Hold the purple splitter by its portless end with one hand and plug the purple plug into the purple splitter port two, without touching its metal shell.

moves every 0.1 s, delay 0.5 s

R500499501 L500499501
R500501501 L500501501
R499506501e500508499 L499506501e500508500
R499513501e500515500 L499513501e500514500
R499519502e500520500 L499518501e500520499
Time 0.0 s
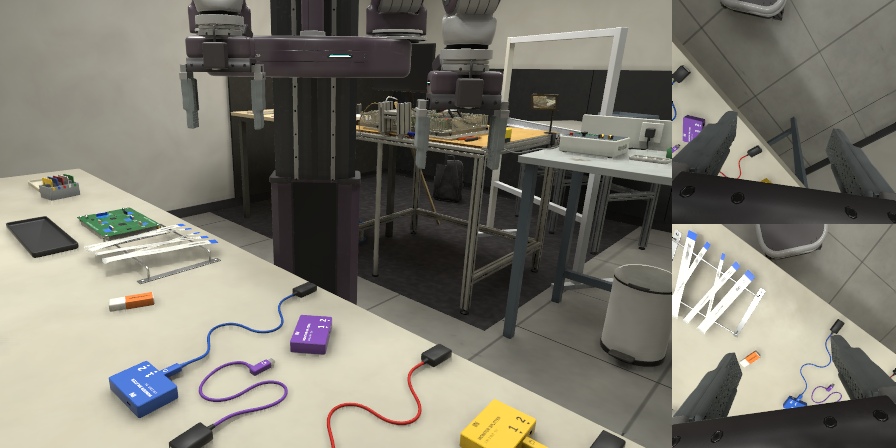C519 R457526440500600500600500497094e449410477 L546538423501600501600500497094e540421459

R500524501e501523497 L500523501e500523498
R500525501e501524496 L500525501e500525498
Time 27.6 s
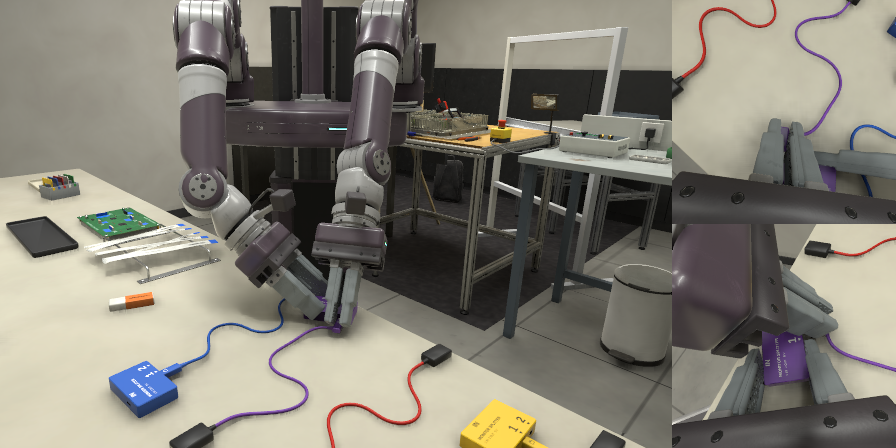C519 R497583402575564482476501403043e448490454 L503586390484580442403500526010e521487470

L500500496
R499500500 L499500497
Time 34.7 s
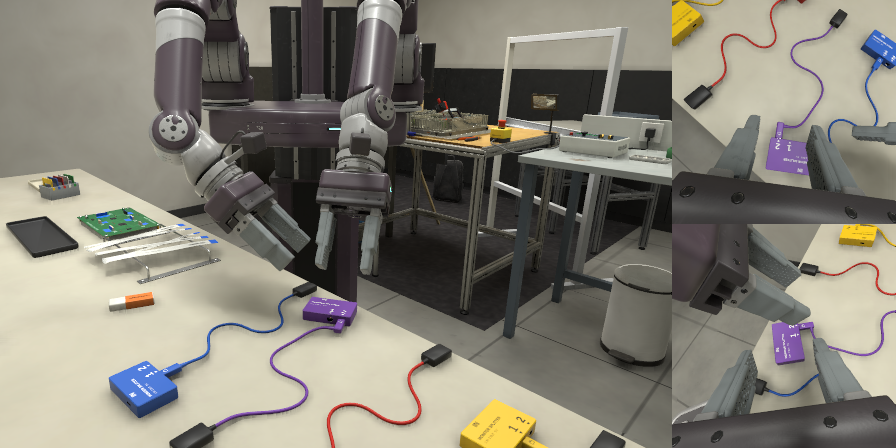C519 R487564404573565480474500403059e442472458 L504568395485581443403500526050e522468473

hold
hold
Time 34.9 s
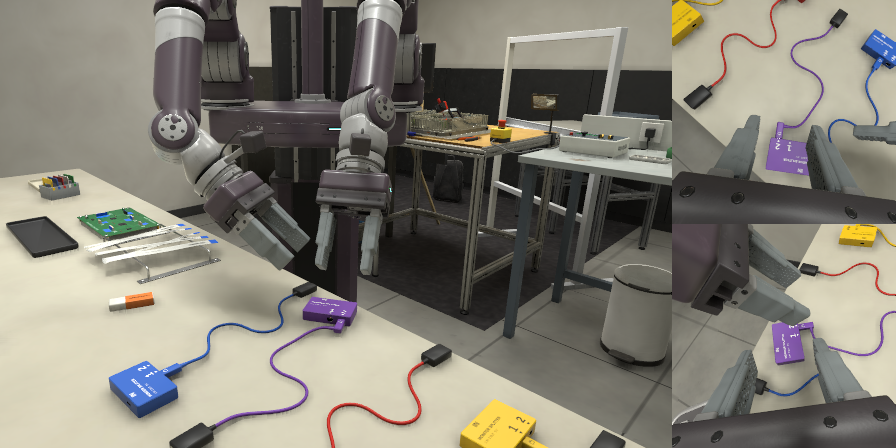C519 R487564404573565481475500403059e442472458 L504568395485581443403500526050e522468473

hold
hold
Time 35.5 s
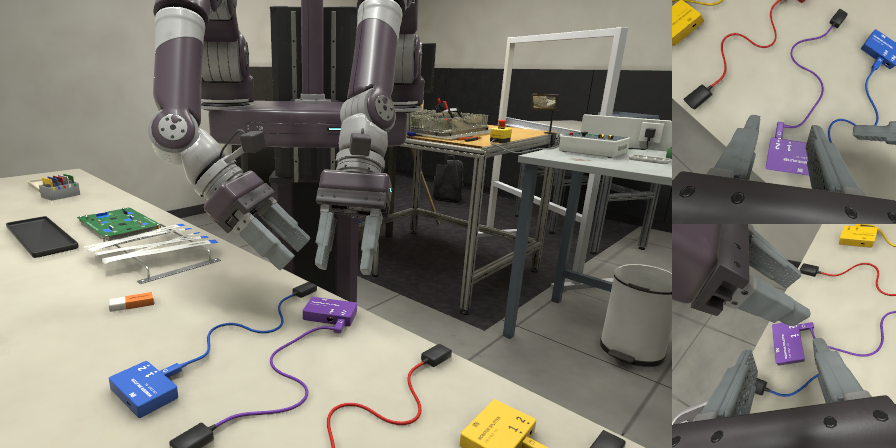C519 R487564404573565481475500403059e442472458 L504568395485581443403500526050e522468473

done
